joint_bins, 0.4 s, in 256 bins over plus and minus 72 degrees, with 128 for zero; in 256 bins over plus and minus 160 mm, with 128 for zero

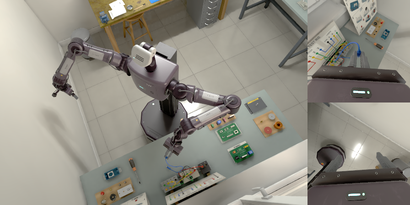R joints -32 129 -19 86 -33 36 111, 403 -591 211, 0 0 -100, 0 -100 0, 110. L joints 73 107 -68 142 -54 -12 121, 425 333 329, 65 -7 -76, -7 -100 4, 11. Torso joints 778. Base. Camera 585 482 1729, -28 -28 -92, -54 84 -9

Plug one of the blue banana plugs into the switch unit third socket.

128 128 128 128 128 128 128 255 108 110 110 122 139 67 162 0 128 128 128 128
